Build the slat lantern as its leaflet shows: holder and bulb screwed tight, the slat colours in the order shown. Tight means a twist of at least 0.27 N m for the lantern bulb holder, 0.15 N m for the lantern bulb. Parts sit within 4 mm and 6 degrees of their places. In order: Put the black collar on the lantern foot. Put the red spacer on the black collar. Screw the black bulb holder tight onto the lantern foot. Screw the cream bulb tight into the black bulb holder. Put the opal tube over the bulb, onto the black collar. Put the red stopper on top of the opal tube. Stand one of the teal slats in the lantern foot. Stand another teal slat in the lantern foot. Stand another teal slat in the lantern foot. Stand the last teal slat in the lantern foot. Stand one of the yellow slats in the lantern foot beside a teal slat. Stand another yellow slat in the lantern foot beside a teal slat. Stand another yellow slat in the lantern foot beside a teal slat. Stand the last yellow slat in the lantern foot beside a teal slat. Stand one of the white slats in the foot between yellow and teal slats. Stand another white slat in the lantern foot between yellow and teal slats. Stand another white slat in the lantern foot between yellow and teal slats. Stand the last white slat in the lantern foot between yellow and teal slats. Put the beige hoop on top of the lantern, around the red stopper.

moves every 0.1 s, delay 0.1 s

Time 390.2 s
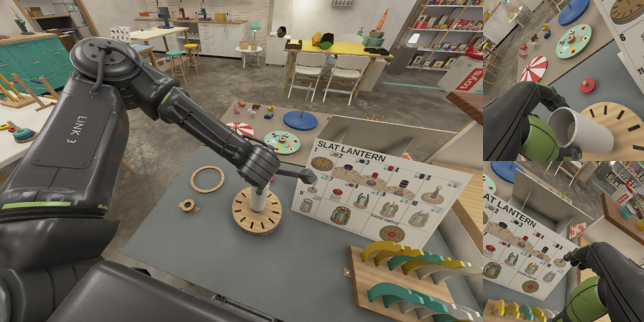C546 R606556283500600500553500585096t515488623i521606624m504606625r487607622l472604602e629536200 L516606326497600502480501402051t515487624i524422625m506421626r490457556l478458551e446525324 E517546

L499502499
L499502499
L499502499
L498502499
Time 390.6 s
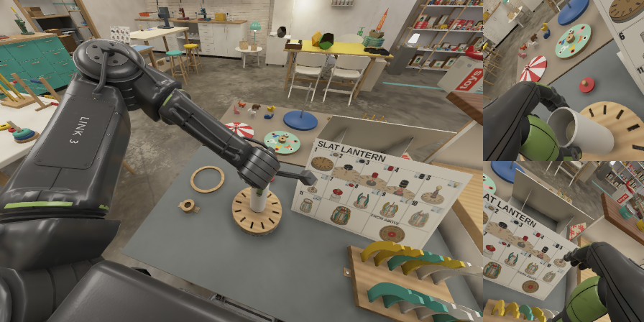C546 R606556283500600500553500585096t515488623i521606624m504606625r487607622l472604602e629536200 L516607326497600502480502402051t515487624i524422625m506421626r490457556l478458551e446526325 E517546

L498502499
L499501499
L499501500
L499503500
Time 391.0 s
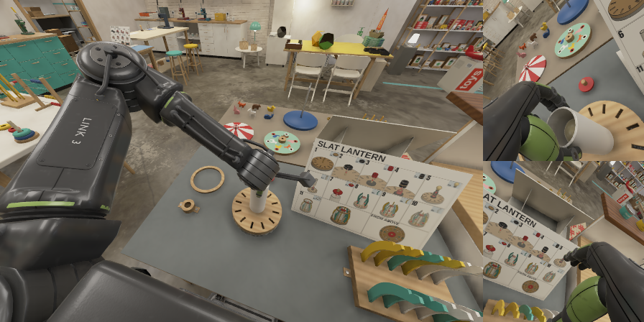C546 R606556283500600500553500585096t515488623i521606624m504606625r487607622l472604602e629536200 L516608325497600502480502402051t515488624i524422625m506421626r490457556l478458551e447527325 E517546

L499499499
hold
hold
L498499500
